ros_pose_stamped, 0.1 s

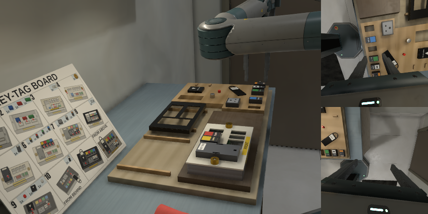R 477 -332 216, 0 0 -100, 0 -100 0, 128. L 455 -4 112, 0 0 -100, 99 13 0, 58. Base. Camera 210 1177 469, 46 -81 -36, -88 -46 -7
right_pose: {position: {x: 0.4765, y: -0.3321, z: 0.2156}, orientation: {x: 1.000, y: 0.000, z: -0.001, w: 0.000}}
right_gripper: {position: 0.1280}
left_pose: {position: {x: 0.4555, y: -0.0041, z: 0.1115}, orientation: {x: -0.658, y: -0.753, z: -0.002, w: 0.001}}
left_gripper: {position: 0.0577}
base: {forward: 0.0000, left: 0.0000, turn_left: 0.000}

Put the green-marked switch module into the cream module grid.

right_pose: {position: {x: 0.4765, y: -0.3317, z: 0.2156}, orientation: {x: 1.000, y: 0.000, z: -0.001, w: 0.001}}
left_pose: {position: {x: 0.4539, y: -0.0336, z: 0.0980}, orientation: {x: -0.659, y: -0.752, z: 0.001, w: -0.004}}
base: {forward: -0.0001, left: 0.0000, turn_left: 0.000}
